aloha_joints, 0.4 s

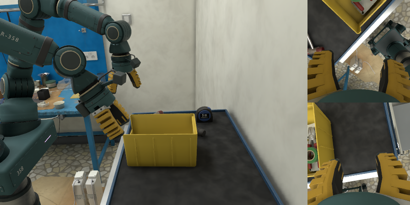R joints 14 14 17 111 -49 32 -145, 579 -245 218, 51 -3 -86, -5 -100 1, 51. L joints -42 35 -28 89 -4 66 142, 550 36 226, 0 0 -100, -84 -54 0, 67. Torso joints 173. Camera 703 -782 499, -6 92 -38, 100 4 -6
[-0.742, 0.603, -0.496, 1.550, -0.066, 1.157, 2.473, 0.77, 0.242, 0.241, 0.292, 1.941, -0.847, 0.560, -2.527, 0.59, 0.173]

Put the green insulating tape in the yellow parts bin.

done
